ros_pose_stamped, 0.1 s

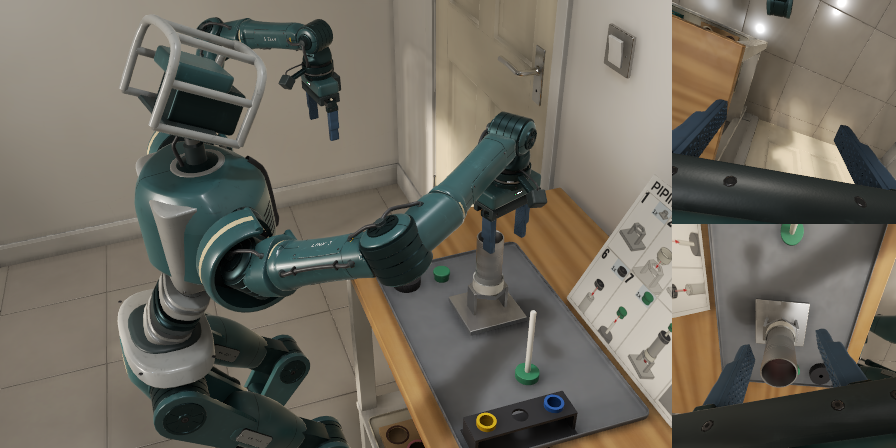R 479 -344 1012, 0 0 -100, -99 -17 0, 64. L 362 206 1024, 0 0 -100, 0 100 0, 110. Base. Camera -156 -1205 1805, 28 77 -58, 91 -40 -8
right_pose: {position: {x: 0.4788, y: -0.3439, z: 1.0121}, orientation: {x: -0.765, y: 0.644, z: 0.002, w: 0.001}}
right_gripper: {position: 0.0637}
left_pose: {position: {x: 0.3620, y: 0.2061, z: 1.0237}, orientation: {x: 0.000, y: -1.000, z: 0.000, w: 0.000}}
left_gripper: {position: 0.1100}
base: {forward: 0.0000, left: 0.0000, turn_left: 0.000}

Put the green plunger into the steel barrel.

right_pose: {position: {x: 0.4688, y: -0.3965, z: 1.0030}, orientation: {x: -0.808, y: 0.589, z: 0.002, w: 0.001}}
left_pose: {position: {x: 0.3619, y: 0.2060, z: 1.0238}, orientation: {x: 0.000, y: -1.000, z: 0.000, w: 0.000}}
